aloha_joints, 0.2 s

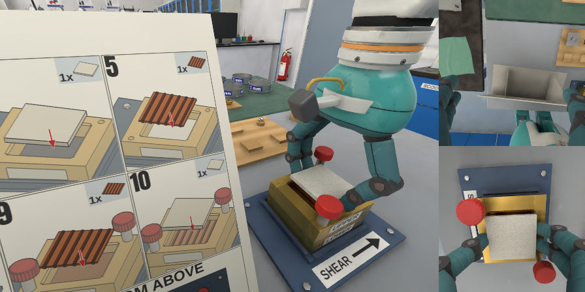R joints 78 80 -85 138 79 -72 77, 299 -245 81, 0 0 -100, 100 -1 0, 55, tips 0 -36 145, 12 36 146, -12 36 146. L joints 114 56 -67 70 -74 114 -46, 504 206 425, 0 0 -100, 0 -100 0, 126, tips 0 75 145, 12 -74 147, -12 -74 147. Torso joints 482. Base. Head -25 33. Camera 189 -38 257, 76 -35 -54, -42 -91 0
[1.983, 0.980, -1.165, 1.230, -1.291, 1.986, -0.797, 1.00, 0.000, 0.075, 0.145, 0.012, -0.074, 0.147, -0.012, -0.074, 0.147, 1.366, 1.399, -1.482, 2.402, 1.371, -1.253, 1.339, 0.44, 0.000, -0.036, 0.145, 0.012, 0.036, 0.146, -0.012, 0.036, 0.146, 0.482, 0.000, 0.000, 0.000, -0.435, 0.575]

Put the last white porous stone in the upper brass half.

[1.983, 0.980, -1.165, 1.230, -1.291, 1.986, -0.797, 1.00, 0.000, 0.075, 0.145, 0.012, -0.074, 0.147, -0.012, -0.074, 0.147, 1.360, 1.394, -1.486, 2.402, 1.360, -1.251, 1.344, 0.32, 0.000, -0.026, 0.143, 0.012, 0.028, 0.145, -0.012, 0.027, 0.145, 0.482, 0.000, 0.000, 0.000, -0.435, 0.575]
